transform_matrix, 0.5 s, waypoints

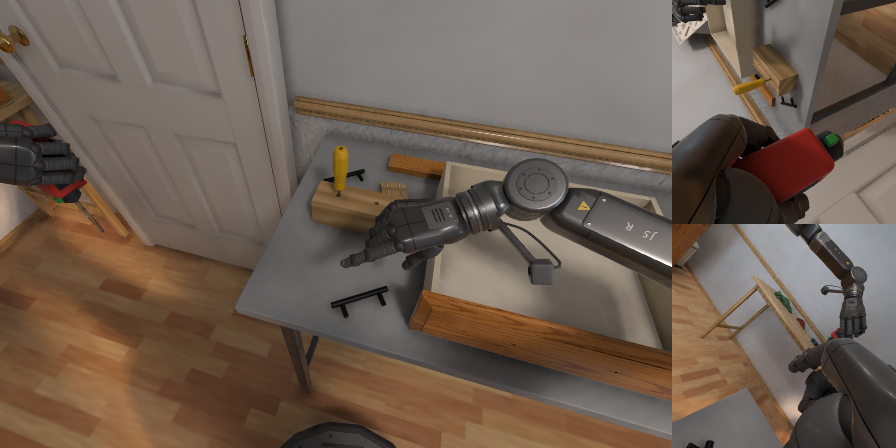R 362 -33 166, 2 50 -87, -34 82 46, 72, tips 15 -12 123, 15 105 124, 7 44 74, -10 40 66, -22 39 60. L 445 468 263, 83 8 -56, 7 97 24, 15, tips 21 -32 123, 25 -75 126, 5 -50 112, -10 -38 102, -21 -41 100. Base. Head 5 48. Camera 88 9 583, 64 6 -77, 9 -100 0
right matrix: -0.942 -0.336 0.023 0.362 -0.280 0.820 0.500 -0.033 -0.187 0.464 -0.866 0.166; gripper: 0.072; thumb: 0.015 -0.012 0.123; index: 0.015 0.105 0.124; middle: 0.007 0.044 0.074; ring: -0.010 0.040 0.066; little: -0.022 0.039 0.060
left matrix: -0.558 0.066 0.827 0.445 0.237 0.968 0.083 0.468 -0.795 0.243 -0.555 0.263; gripper: 0.015; thumb: 0.021 -0.032 0.123; index: 0.025 -0.075 0.126; middle: 0.005 -0.050 0.112; ring: -0.010 -0.038 0.102; little: -0.021 -0.041 0.100
base: 0.000 0.000 0.000
head: 0.087 0.838

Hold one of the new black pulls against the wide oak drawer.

right matrix: -0.887 -0.391 -0.248 0.374 -0.390 0.919 -0.055 -0.016 0.249 0.048 -0.967 0.077; index: 0.015 0.106 0.124; little: -0.021 0.039 0.060
left matrix: -0.558 0.066 0.827 0.445 0.237 0.968 0.082 0.468 -0.795 0.242 -0.556 0.264; gripper: 0.001; thumb: 0.018 -0.059 0.113; index: 0.023 -0.063 0.125; middle: 0.005 -0.043 0.107; ring: -0.010 -0.032 0.095; little: -0.020 -0.039 0.099
